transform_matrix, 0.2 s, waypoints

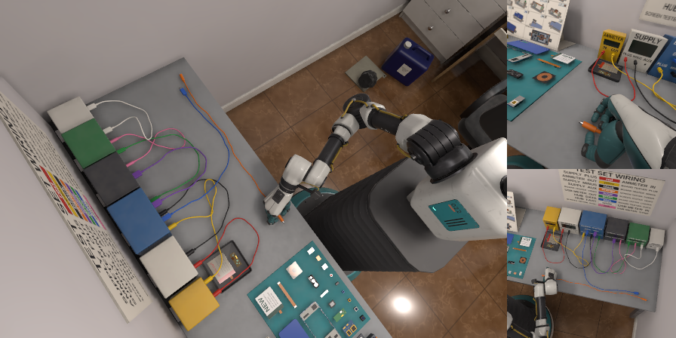R 341 -254 -3, -2 42 -91, 100 5 0, 10, tips 17 29 106, 18 64 108, 7 44 74, -10 40 66, -21 39 60. Base. Camera 691 -297 1118, -32 -13 -94, -79 59 18
matrix: -0.044 0.999 -0.019 0.341 0.905 0.048 0.422 -0.254 0.423 0.001 -0.906 -0.003; gripper: 0.010; thumb: 0.017 0.029 0.106; index: 0.018 0.064 0.108; middle: 0.007 0.044 0.074; ring: -0.010 0.040 0.066; little: -0.021 0.039 0.060
base: 0.000 0.000 0.000

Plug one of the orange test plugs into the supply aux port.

matrix: -0.044 0.999 -0.018 0.341 0.905 0.048 0.422 -0.253 0.422 0.002 -0.906 -0.008; gripper: 0.008; thumb: 0.017 0.032 0.106; index: 0.018 0.062 0.108; middle: 0.007 0.044 0.073
